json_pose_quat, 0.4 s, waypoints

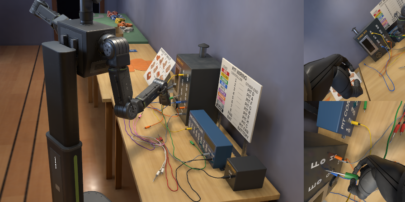R 526 -151 173, 83 49 -27, -12 -32 -94, 2, tips 14 28 90, 17 47 92, 6 38 52, -9 36 47, -18 35 43. L 401 300 353, 29 -17 -94, -82 47 -34, 13, tips 14 -22 90, 14 -58 92, 5 -37 62, -8 -34 55, -18 -33 50. Base. Camera -832 -1374 994, 64 65 -42, 73 -68 5
{"right": {"position": [0.526, -0.151, 0.173], "rotation": [0.489, -0.731, 0.320, -0.353], "gripper": 0.002, "thumb": [0.014, 0.028, 0.090], "index": [0.017, 0.047, 0.092], "middle": [0.006, 0.038, 0.052], "ring": [-0.009, 0.036, 0.047], "little": [-0.018, 0.035, 0.043]}, "left": {"position": [0.401, 0.300, 0.353], "rotation": [0.084, -0.492, 0.853, -0.148], "gripper": 0.013, "thumb": [0.014, -0.022, 0.090], "index": [0.014, -0.058, 0.092], "middle": [0.005, -0.037, 0.062], "ring": [-0.008, -0.034, 0.055], "little": [-0.018, -0.033, 0.050]}, "base": [0.000, 0.000, 0.000]}

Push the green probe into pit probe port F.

{"right": {"position": [0.543, -0.151, 0.166], "rotation": [0.502, -0.703, 0.354, -0.358], "gripper": 0.000, "thumb": [0.017, 0.044, 0.082], "index": [0.018, 0.033, 0.083], "little": [-0.018, 0.035, 0.044]}, "left": {"rotation": [0.085, -0.492, 0.854, -0.148], "thumb": [0.014, -0.021, 0.090], "middle": [0.005, -0.036, 0.062]}}
